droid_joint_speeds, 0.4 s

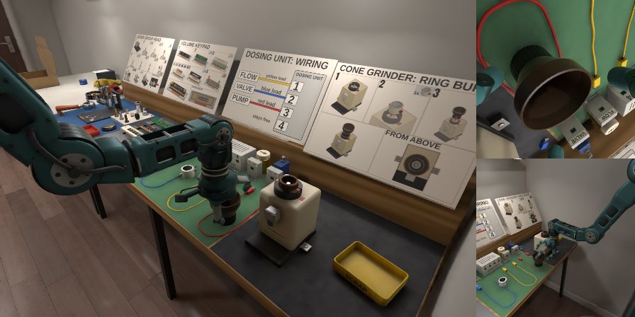R joints 3 17 74 -3 -94 -44, 532 27 892, 44 38 -81, 62 53 58, 109, tips 0 -63 153, 55 32 153, -55 31 152. Torso joints 835. Base. Camera 166 -449 1355, 57 65 -49, 75 -67 -1

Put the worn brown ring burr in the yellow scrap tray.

[0.21, -0.44, 1.00, 0.46, -0.29, 0.78, 0.26, 0.000, 0.000, 0.000, 0.000, 0.000, 0.000, 0.000, 0.000, 0.000, 0.000, 0.000, 0.000, 0.000]
